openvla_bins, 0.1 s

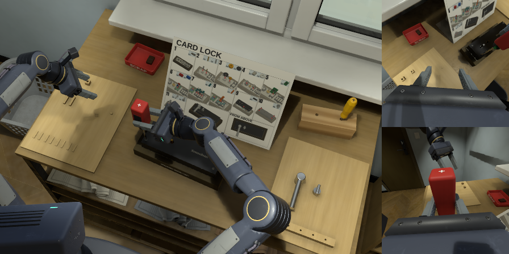R -153 -30 1368, -87 -20 45, 41 -80 44, 42. L -327 -130 1430, 51 21 84, 40 80 -44, 68. Base. Camera 1413, 1 -49 -87

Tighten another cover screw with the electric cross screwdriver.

128 128 128 128 128 128 74 128 128 128 128 128 128 159 128 128 128
